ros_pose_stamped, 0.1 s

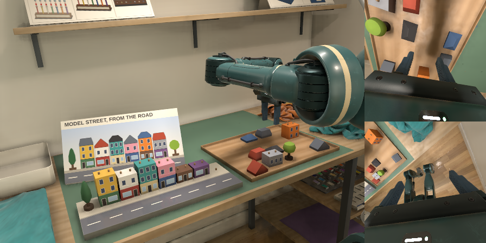R 347 -261 1099, 1 12 -99, -12 -99 -12, 110. L 493 123 892, -1 1 -100, 96 29 0, 55. Base. Camera -556 619 1290, 94 -13 -32, -16 -98 -7
right_pose: {position: {x: 0.3469, y: -0.2614, z: 1.0993}, orientation: {x: -0.996, y: 0.059, z: -0.001, w: 0.061}}
right_gripper: {position: 0.1100}
left_pose: {position: {x: 0.4927, y: 0.1235, z: 0.8922}, orientation: {x: -0.597, y: -0.802, z: -0.001, w: 0.004}}
left_gripper: {position: 0.0548}
base: {forward: 0.0000, left: 0.0000, turn_left: 0.000}

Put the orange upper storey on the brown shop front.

right_pose: {position: {x: 0.3465, y: -0.2618, z: 1.0980}, orientation: {x: -0.996, y: 0.059, z: 0.001, w: 0.061}}
left_pose: {position: {x: 0.5163, y: 0.0717, z: 0.8841}, orientation: {x: -0.598, y: -0.802, z: -0.002, w: 0.002}}
base: {forward: -0.0001, left: 0.0001, turn_left: 0.000}
